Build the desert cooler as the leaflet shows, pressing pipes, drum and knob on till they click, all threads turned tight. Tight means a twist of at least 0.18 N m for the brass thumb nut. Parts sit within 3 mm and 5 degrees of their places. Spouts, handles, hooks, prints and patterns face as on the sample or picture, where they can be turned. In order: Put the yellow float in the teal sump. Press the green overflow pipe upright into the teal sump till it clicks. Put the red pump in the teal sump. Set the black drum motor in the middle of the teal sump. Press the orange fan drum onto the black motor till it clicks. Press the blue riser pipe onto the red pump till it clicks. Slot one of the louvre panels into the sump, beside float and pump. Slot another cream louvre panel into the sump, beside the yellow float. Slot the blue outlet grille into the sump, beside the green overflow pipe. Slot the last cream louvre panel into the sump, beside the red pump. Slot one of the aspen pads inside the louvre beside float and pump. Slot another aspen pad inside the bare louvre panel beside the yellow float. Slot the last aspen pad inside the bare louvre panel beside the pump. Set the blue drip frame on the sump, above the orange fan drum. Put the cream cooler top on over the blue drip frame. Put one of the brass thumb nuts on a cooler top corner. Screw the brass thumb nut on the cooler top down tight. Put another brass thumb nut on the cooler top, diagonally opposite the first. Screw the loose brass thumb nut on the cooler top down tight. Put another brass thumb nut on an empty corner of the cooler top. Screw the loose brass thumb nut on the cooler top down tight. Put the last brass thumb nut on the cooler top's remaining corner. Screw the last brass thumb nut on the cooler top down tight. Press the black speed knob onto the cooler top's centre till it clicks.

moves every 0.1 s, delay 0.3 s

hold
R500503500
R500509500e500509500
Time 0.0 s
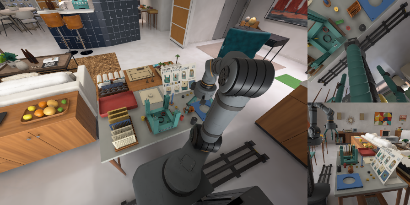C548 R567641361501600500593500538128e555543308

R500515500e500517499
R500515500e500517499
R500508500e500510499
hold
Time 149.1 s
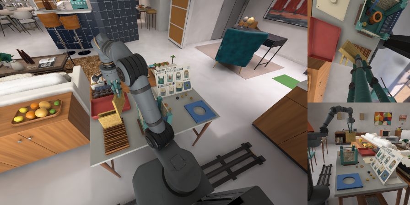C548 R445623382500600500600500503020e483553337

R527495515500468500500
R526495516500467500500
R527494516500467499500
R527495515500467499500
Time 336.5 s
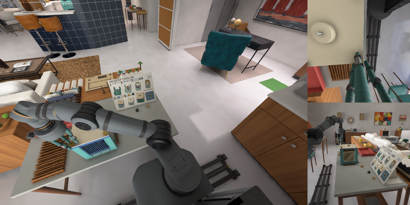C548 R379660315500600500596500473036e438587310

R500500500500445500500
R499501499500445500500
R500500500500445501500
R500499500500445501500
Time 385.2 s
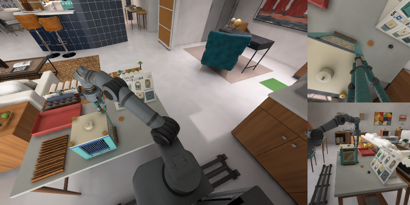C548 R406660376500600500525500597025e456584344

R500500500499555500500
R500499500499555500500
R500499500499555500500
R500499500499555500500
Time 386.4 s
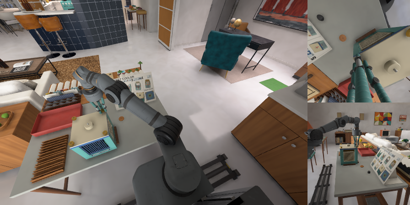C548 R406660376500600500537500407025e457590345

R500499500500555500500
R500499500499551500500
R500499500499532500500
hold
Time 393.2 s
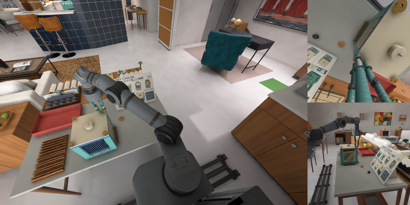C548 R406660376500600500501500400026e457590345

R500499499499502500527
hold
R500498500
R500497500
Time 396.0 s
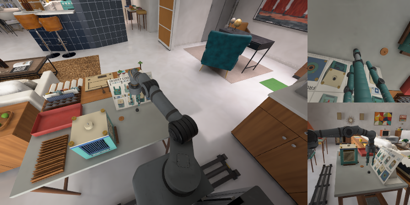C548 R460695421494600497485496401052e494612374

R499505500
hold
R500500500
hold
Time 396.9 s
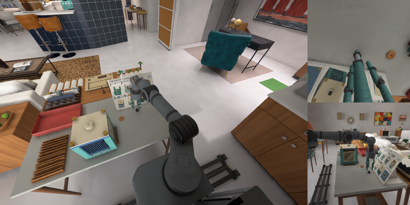C548 R459705421493600497485496401052e494618374

R498519502
R499519501
R499516501
R500512501
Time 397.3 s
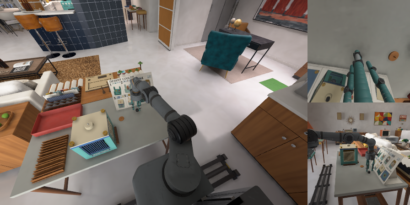C548 R459712422493600497485496401052e492622375

R500509500
hold
hold
R499500500500500500490
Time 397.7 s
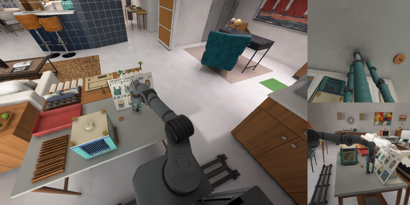C548 R459717422493600497485496401052e491626375

R499496500500500500490
R500495500500500500490
R501497500500500500481
hold
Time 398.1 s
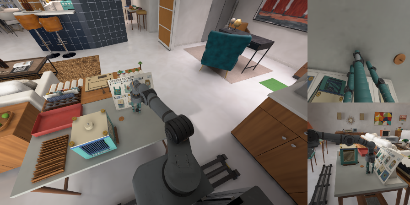C548 R458716422494600498485497401046e491625374

hold
hold
hold
R500500499500500500496
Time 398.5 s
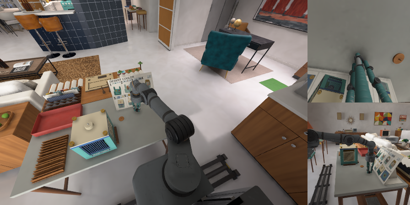C548 R459716422494600498485497401031e491625375

hold
R500500500
hold
hold
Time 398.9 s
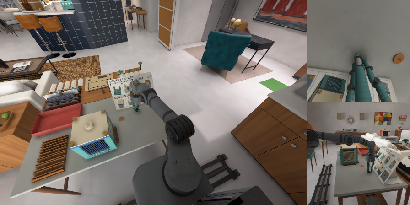C548 R459716422494600498485497401031e492625375

R500493500
R500484500
R500470500
R500458499e505473499
R499449498
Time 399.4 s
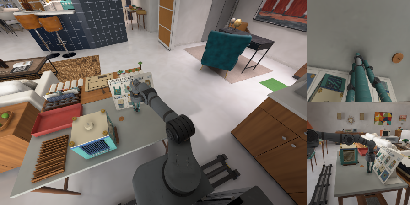C548 R458712422494600498485497401031e492622374

R498447496
R494447492
R490449487
R484453480
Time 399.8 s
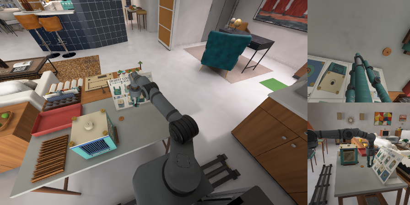C548 R458691421493600498485497401031e493608373

R479458473e491476484
R474465468e488480481
R470472464
R467480461
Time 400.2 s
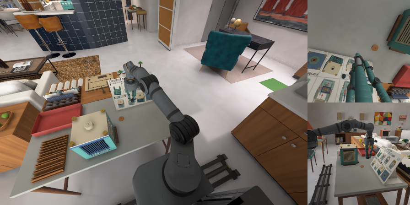C548 R451671413493600498485497401031e492594367

R466485460
R466487459
R466487459
R466488459499500500500
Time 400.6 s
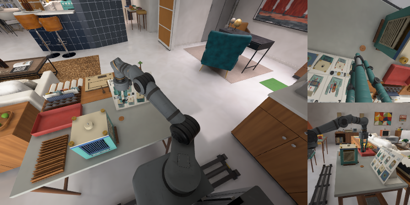C548 R437660397494600498485497401031e485587358

R466488459
R465488459
R465487460e475498480
R466487460e475500480
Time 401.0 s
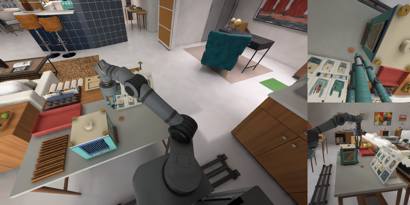C548 R422655379494600498485497401031e476583348

R466488459
R467489460
R468489462
R472492468
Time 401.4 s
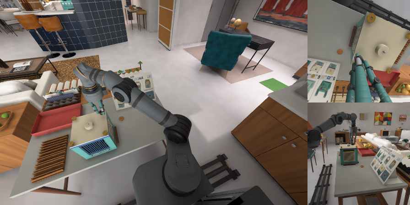C548 R407649361494600498485497401031e465582339

R478497475
R488503486
R496508496
R500506500
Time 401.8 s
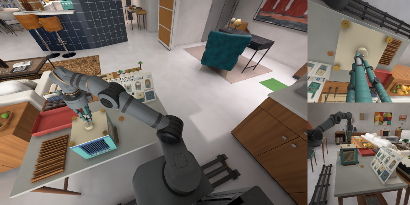C548 R395646347494600498485497401031e455582331

hold
hold
hold
hold
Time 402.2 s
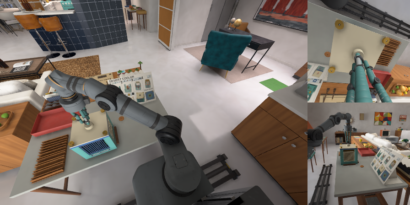C548 R394648345493600498485497401031e454583330

hold
R499503500
R498505500501500500500
R499506500
R500505500
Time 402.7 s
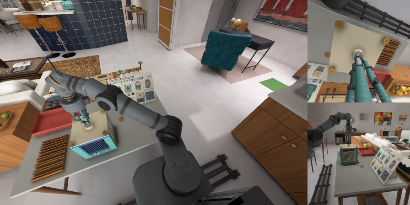C548 R394648345493600498485497401031e454583330

R500505500
R500506500
hold
hold
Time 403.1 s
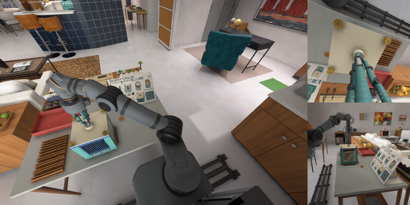C548 R393651345493600498485498401031e454585330

hold
R500503500
R500505500
R500504500
R500501500
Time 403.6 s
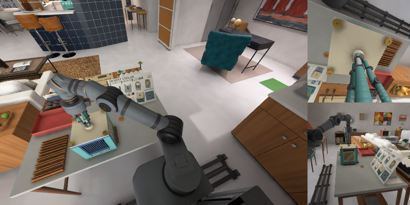C548 R393652345493600498485497401031e454585330

hold
hold
R500504500500500500490
R500507500
R500510500
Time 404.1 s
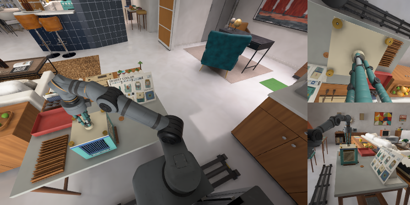C548 R393653346493600498485498401031e454586330

R500513500
R500515500
R500516500
hold
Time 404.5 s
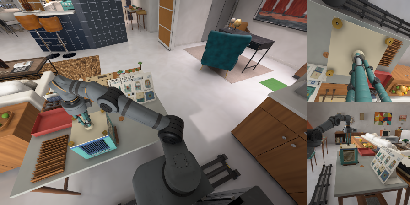C548 R393653346492600499485498401030e454586331

hold
R500510500
R500506500
R500503500
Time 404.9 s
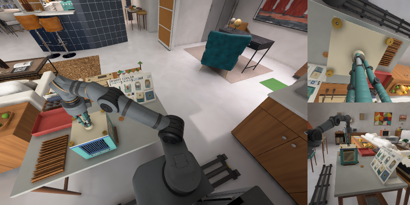C548 R392653346492600499485498401030e454586331

R501501500
hold
hold
hold
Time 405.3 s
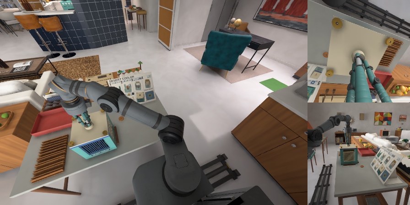C548 R393653346492600499485498401030e455586330

R500499500
R500498500
R500498500499500498500
hold
hold
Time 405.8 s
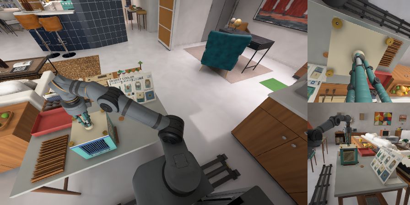C548 R393653345493600499485498401030e455586330

R501498500500500500540
R501498500500500500540
R500499500500500500540
R500501499500500499540
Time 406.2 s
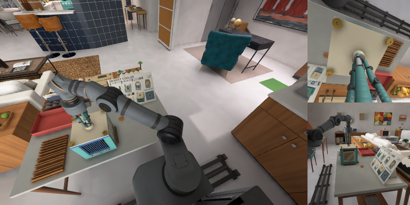C548 R393653345493600498485498401033e454586330

R500501500500500499533
R500501500500500500500
hold
hold
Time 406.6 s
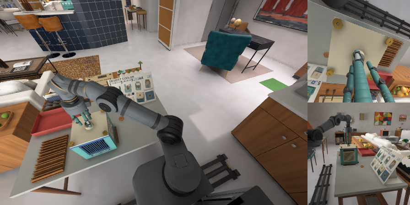C548 R393653345494600499485498401065e454585330

R500499500
R500493500
R501485500
R505476497
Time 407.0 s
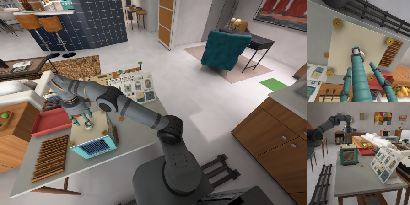C548 R393653345494600499485498401080e454585330

R511469492500500498500
R520468488501500497500e510480492
R526471484501500496500
R527476484
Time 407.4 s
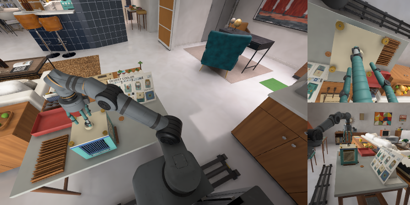C548 R396643344494600499485498401080e455579329

R523482487500500497500
R515489491500500497500
R508494495
R504498497
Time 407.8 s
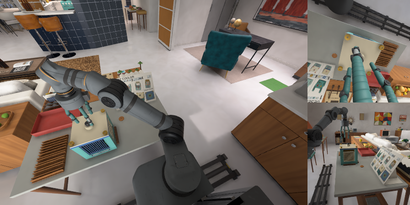C548 R406632338498600500485500401080e463571325

hold
R500500500500500499500
hold
hold
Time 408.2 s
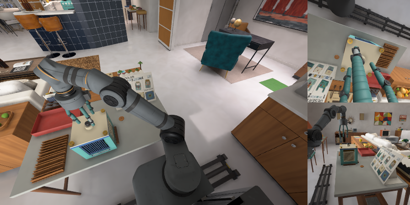C548 R409630336499600500485500401080e465569324

hold
R501500500
hold
hold
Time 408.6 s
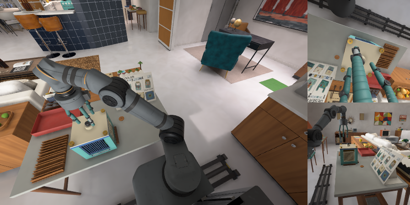C548 R408630336500600500485500401080e464569324

hold
hold
hold
hold
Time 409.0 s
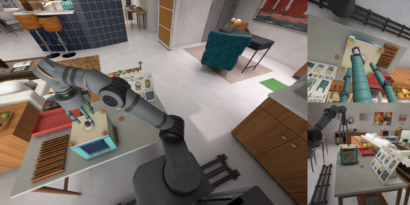C548 R409630336500600500485500401080e465569324

hold
hold
hold
hold
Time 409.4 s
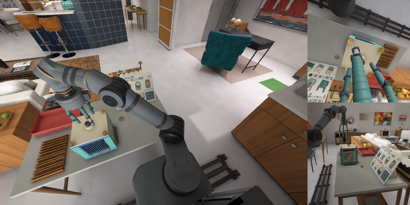C548 R409630336500600500485500401080e465569324

done
